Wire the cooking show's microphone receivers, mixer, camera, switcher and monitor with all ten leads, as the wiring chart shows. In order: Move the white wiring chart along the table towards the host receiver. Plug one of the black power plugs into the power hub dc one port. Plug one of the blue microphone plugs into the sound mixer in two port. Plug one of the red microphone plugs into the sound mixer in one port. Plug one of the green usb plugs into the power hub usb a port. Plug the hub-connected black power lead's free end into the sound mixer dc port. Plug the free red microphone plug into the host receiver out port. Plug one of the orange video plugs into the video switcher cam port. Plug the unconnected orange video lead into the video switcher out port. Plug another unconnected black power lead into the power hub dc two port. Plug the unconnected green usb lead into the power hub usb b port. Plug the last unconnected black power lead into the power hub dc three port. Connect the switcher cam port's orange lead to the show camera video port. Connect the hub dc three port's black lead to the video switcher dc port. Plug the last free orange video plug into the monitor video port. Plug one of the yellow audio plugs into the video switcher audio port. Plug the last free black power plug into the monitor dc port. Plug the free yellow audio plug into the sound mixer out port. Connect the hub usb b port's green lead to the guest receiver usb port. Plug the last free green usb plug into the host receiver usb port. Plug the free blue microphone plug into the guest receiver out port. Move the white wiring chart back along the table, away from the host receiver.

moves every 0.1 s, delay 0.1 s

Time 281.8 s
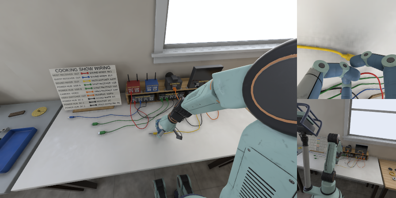C544 R515640322461592498408461497016t500518615i512508633m487508633e545512271 E492545

Rt500510486
hold
Rt500502495
hold
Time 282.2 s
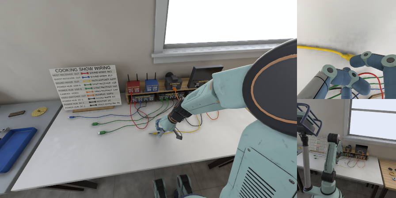C544 R515640322461592498408461497022t500528601i512508633m487508633e545512271 E492545

hold
R501502500t500500501
R502504500
R503504500500501500500
R503504499t500500498
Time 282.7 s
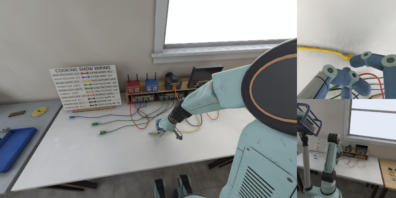C544 R515641322461592498408461497022t500528602i512508633m487508633e545512272 E492545

R503504499t500500497
R503505500501501501500
R502505500
R501505500500500500500
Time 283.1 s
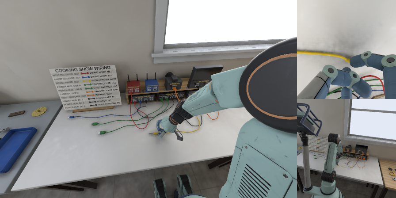C544 R517643322460592500408460498022t500528599i512508633m487508633e546513273 E492545

R500505500t500500501
R499506500t500500502
R499506500t500500502
R500506500t500500502
